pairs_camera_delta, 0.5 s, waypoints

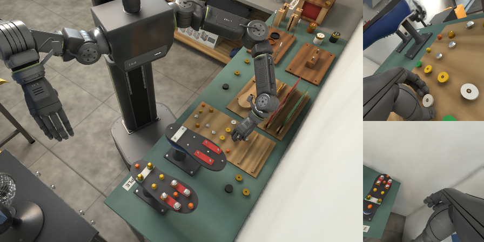R -293 -5 645, -2 55 83, 52 71 -46, 81, tips 13 -10 103, 18 89 104, 3 90 105, -11 90 102, -24 88 86. L 250 64 1153, -2 55 83, 81 -48 33, 28, tips 13 -19 105, 20 -59 106, 5 -60 105, -8 -34 55, -18 -33 50. Base. Camera 1015, 2 -55 -83

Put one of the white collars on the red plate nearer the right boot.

R: position x=+0 y=+0 z=+0 rotation rx=+0.1 ry=+0.0 rz=+0.0 | L: position x=+0 y=+0 z=+0 grip=-17 thumb thumb_x=+0 thumb_y=-6 thumb_z=+0 index index_x=+0 index_y=+9 index_z=+0 middle middle_x=+0 middle_y=+10 middle_z=+0 ring ring_x=+0 ring_y=+0 ring_z=-1 little little_x=+0 little_y=+0 little_z=+0 | base forward=+0 left=+0 turn_left=+0.0
